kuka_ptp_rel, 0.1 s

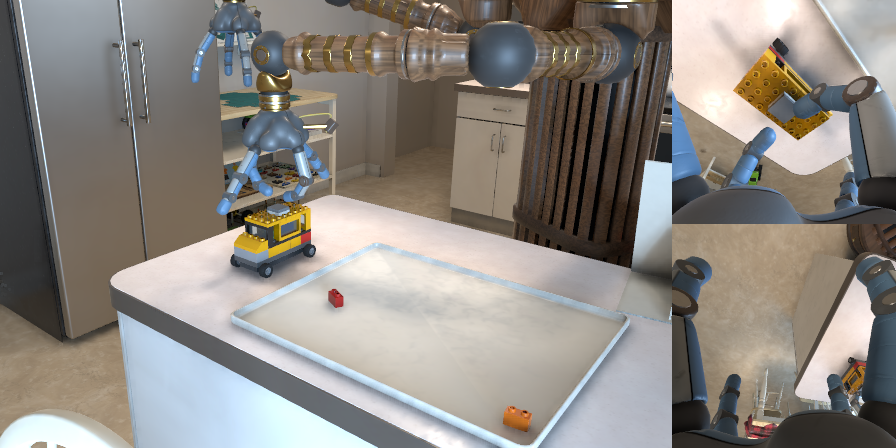R joints 51 107 -84 83 106 -98 -56, 752 -351 1232, 0 0 -100, 0 100 0, 195, tips 0 -110 179, 109 0 179, 0 109 179, -109 0 179. L joints 30 94 -93 79 94 -88 -11, 792 143 1048, -1 0 -100, -50 87 1, 35, tips 0 27 162, 146 0 157, 0 -28 162, -146 0 158. Torso joints 344. Base. Camera 1128 1309 1439, -35 -87 -35, -93 37 1

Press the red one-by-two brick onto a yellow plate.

R: PTP_REL {A1 -0.03, A2 0.02, A3 0.01, A4 -0.06, A5 0.01, A6 -0.03, A7 -0.03}
L: PTP_REL {A1 -0.06, A2 0.66, A3 -0.20, A4 -0.11, A5 0.69, A6 0.05, A7 -0.09}
L: GRIP(35.3)
